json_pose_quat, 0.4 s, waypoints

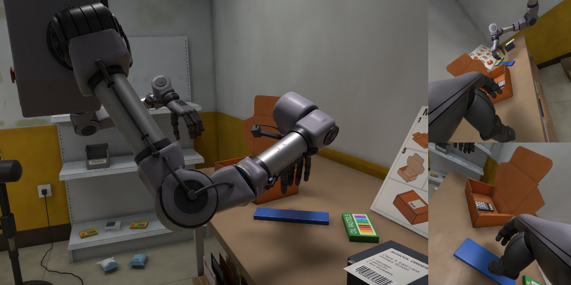R 472 -238 94, -5 5 -100, 69 72 0, 42, tips 15 18 124, 23 76 125, 5 76 125, -13 75 122, -34 75 110. L 412 256 152, 6 -17 -98, -30 94 -18, 73, tips 15 -3 125, 24 -90 126, 5 -91 126, -15 -91 122, -37 -89 109. Base. Camera -65 -916 387, 44 87 -21, 89 -46 -5
{"right": {"position": [0.472, -0.238, 0.094], "rotation": [0.034, -0.372, -0.928, -0.015], "gripper": 0.042, "thumb": [0.015, 0.018, 0.124], "index": [0.023, 0.076, 0.125], "middle": [0.005, 0.076, 0.125], "ring": [-0.013, 0.075, 0.122], "little": [-0.034, 0.075, 0.110]}, "left": {"position": [0.412, 0.256, 0.152], "rotation": [0.017, -0.156, 0.984, -0.087], "gripper": 0.073, "thumb": [0.015, -0.003, 0.125], "index": [0.024, -0.090, 0.126], "middle": [0.005, -0.091, 0.126], "ring": [-0.015, -0.091, 0.122], "little": [-0.037, -0.089, 0.109]}, "base": [0.000, 0.000, 0.000]}

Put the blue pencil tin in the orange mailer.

{"right": {"position": [0.476, -0.239, 0.064], "rotation": [0.016, -0.372, -0.928, -0.008], "gripper": 0.071, "thumb": [0.015, 0.004, 0.125], "index": [0.024, 0.090, 0.125], "middle": [0.005, 0.089, 0.125], "ring": [-0.015, 0.090, 0.122], "little": [-0.036, 0.087, 0.110]}, "left": {"thumb": [0.015, -0.003, 0.124], "middle": [0.005, -0.090, 0.125], "little": [-0.037, -0.091, 0.109]}}
